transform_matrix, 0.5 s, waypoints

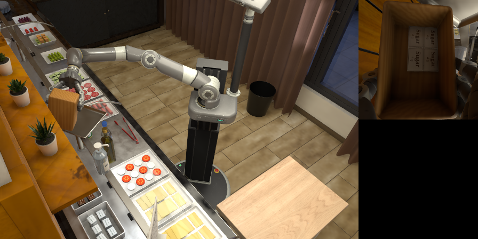R 437 -711 1463, 92 7 -40, -18 96 -23, 125, tips 0 -77 177, 30 71 178, 0 71 178, -30 75 179. Camera 1512 -1 2512, -71 -8 -70, -15 99 4
matrix: -0.363 -0.176 0.915 0.437 -0.279 0.957 0.074 -0.711 -0.889 -0.229 -0.397 1.463; gripper: 0.125; thumb: 0.000 -0.077 0.177; index: 0.030 0.071 0.178; middle: 0.000 0.071 0.178; ring: -0.030 0.075 0.179

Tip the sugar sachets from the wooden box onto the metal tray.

matrix: -0.095 -0.152 0.984 0.397 -0.214 0.968 0.129 -0.719 -0.972 -0.198 -0.124 1.456; gripper: 0.110; thumb: 0.000 -0.055 0.179; index: 0.030 0.056 0.180; middle: 0.000 0.055 0.179; ring: -0.030 0.069 0.181
